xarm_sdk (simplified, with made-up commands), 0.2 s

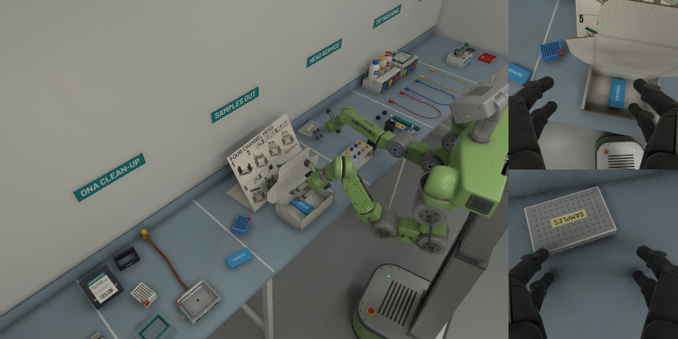R 743 -380 26, 55 -22 -80, -37 -93 0, 110, tips 18 -63 147, 18 63 147, -18 63 147, -18 -64 147. L 545 247 259, 60 -3 -80, -5 -100 0, 99, tips 18 58 147, 18 -58 147, -18 -58 147, -18 58 147. Base. Camera 74 1202 1429, 42 -57 -71, -83 -56 -5
right.set_servo_cartesian([742.7, -380.0, 26.2, 179.9, -36.7, -21.9])
right.set_gripper_position(742)
right.move_thumb(18.4, -63.1, 146.8)
right.move_index(18.4, 63.0, 147.1)
right.move_middle(-18.4, 63.0, 147.1)
right.move_ring(-18.4, -63.7, 147.1)
left.set_servo_cartesian([545.2, 246.7, 258.6, -180.0, -37.2, -3.1])
left.set_gripper_position(670)
left.move_thumb(18.4, 57.9, 146.9)
left.move_index(18.4, -57.5, 146.8)
left.move_middle(-18.4, -57.8, 146.7)
left.move_ring(-18.4, 57.7, 146.9)
base.move(0.0, 0.0, 0.0)

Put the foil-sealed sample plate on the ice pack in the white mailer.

right.set_servo_cartesian([747.3, -379.5, 37.3, 180.1, -37.6, -19.0])
right.set_gripper_position(791)
right.move_thumb(18.4, -68.1, 146.8)
right.move_index(18.4, 69.0, 147.1)
right.move_middle(-18.4, 69.0, 147.1)
right.move_ring(-18.4, -68.7, 147.1)
left.set_servo_cartesian([545.1, 246.8, 258.7, -180.0, -37.2, -3.1])
left.set_gripper_position(673)
left.move_thumb(18.4, 58.1, 146.8)
left.move_index(18.4, -57.3, 146.6)
left.move_middle(-18.4, -57.3, 146.5)
left.move_ring(-18.4, 57.6, 146.7)
base.move(0.0, -0.1, 0.0)
